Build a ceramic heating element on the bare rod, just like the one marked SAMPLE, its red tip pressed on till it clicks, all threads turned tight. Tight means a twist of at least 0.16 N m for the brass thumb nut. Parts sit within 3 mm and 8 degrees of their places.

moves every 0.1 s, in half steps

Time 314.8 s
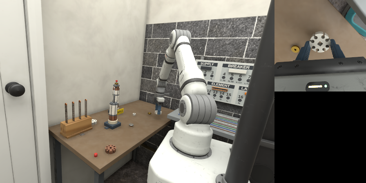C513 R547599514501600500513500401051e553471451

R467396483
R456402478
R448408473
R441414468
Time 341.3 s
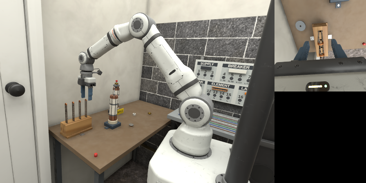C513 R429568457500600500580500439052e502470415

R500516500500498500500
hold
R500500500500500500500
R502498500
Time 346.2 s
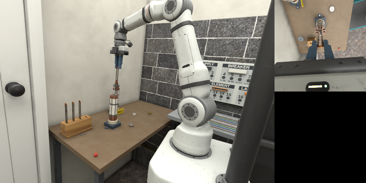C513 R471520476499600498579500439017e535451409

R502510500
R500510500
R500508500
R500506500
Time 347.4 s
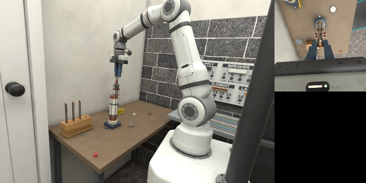C513 R471535476499600498580500439017e534452411

R500580500
R500582500
R500582500
R500574500
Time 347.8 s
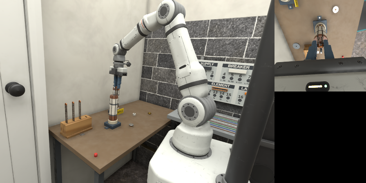C513 R471553476499600498580500440017e530454415

R500562500
R502540498
R502520498
R500510500
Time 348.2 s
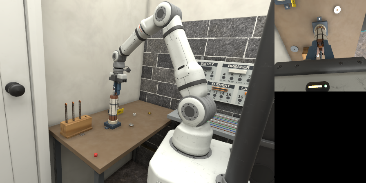C513 R471561476499600498580500440017e528456417

R500506500
R500504500
hold
hold
R500502500500500500512
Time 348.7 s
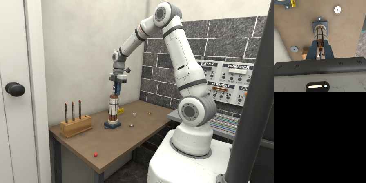C513 R471561476499600498580500440017e527456417

R500500500
hold
R500496500
R500484500
R496472499
R471472484
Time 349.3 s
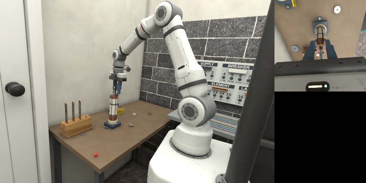C513 R471558475499600498580500440029e528456416

R443482466
R423498455
R414510452
R406516449502500498500
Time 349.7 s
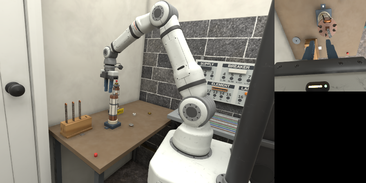C513 R456557467498600499580500440029e521458414

R410518448
R414516448
R414516450500500500500
R414516452
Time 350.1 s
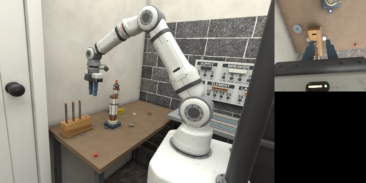C513 R436561456500600499580500440029e509464412

R418516453
R438512463500500500500
R460508477
R480502491
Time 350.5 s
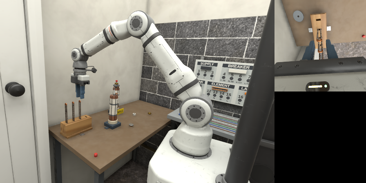C513 R423563448500600500580499439029e500469411

hold
hold
hold
hold
R502512500
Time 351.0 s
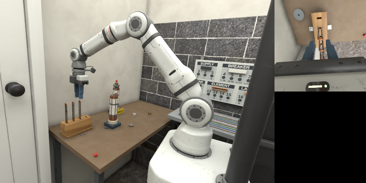C513 R422563448500600499580500439029e500470411

R502526500502500500500
R502532502
R502526500
R502514500
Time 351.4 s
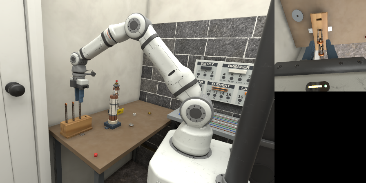C513 R422569448500600500580500440029e498471411

hold
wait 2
R500500500500500500483
hold
hold
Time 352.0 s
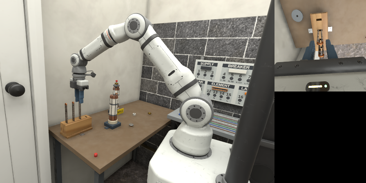C513 R422570448500600500580500440024e498471411

R500498500
hold
hold
hold
R500500500500500500493
R500500500500500500504
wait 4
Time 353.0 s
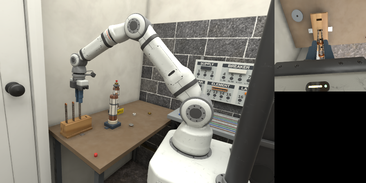C513 R422570448500600500580500440017e498471411

R500482500
R500462500
R500432500
R502410500
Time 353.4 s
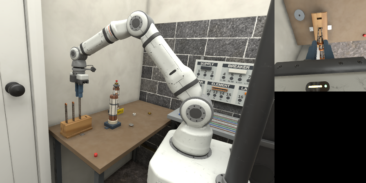C513 R422559448500600500580500439017e500469410

R502398500
R504394501
R516398510
R531406522
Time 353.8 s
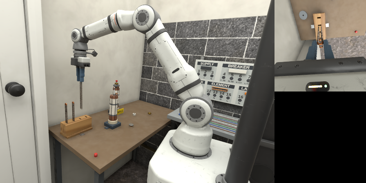C513 R424537449500600500580500439017e506464408

R552420535
R567438545
R576450552
R581458555
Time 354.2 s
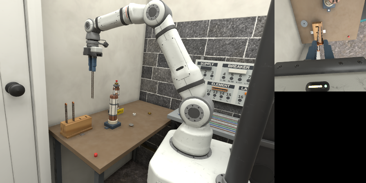C513 R439524459500600500580500439017e516458409

R581462555
R576466552
R558474540500500500500
R538482525
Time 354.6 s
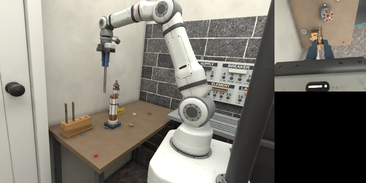C513 R454518469500600500580500439017e525455410

R518490512
hold
hold
hold
R516504496
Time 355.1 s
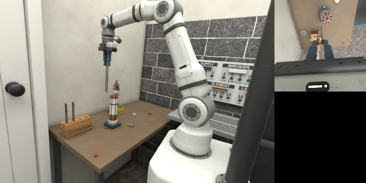C513 R455517470500600500580500439017e527454410

R533508491498498500500
R545508487
R545508487498498502500
R529510492
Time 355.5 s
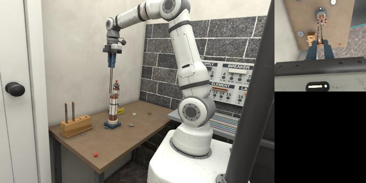C513 R462519468499600499580500440017e533451406

R514510496
R502510500
R500510500
R500510500
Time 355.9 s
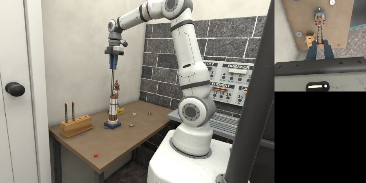C513 R465521467499600499580500441017e534450406

R500510500
R500506500
hold
hold
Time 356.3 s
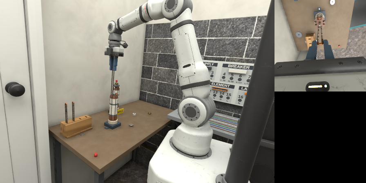C513 R465523467499600499580500441017e534451406

R500514500
R500532500
R500550500
R500564500
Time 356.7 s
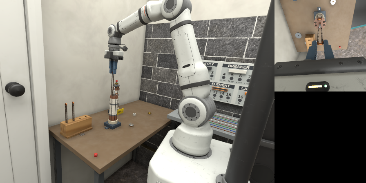C513 R465529467499600499580500441017e533451407

R500574500
R500580500
R500584500
R500582500
